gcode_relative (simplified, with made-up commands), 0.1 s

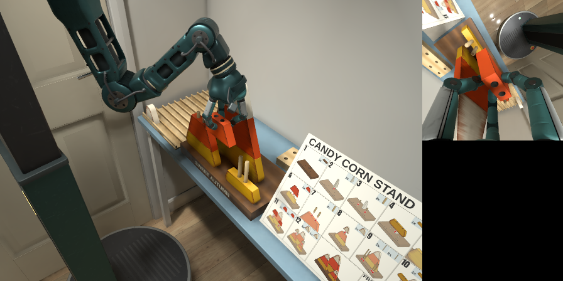R 307 -252 283, 1 14 -99, -39 91 12, 27, tips 0 -20 150, 23 13 152, -17 10 150. Base. Camera -182 -746 780, 52 58 -63, 73 -68 -2

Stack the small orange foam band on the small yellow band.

G91 G1 X11.4 Y-17.8 Z-7.6 A0.7 B0.4 C0.6 S12.3
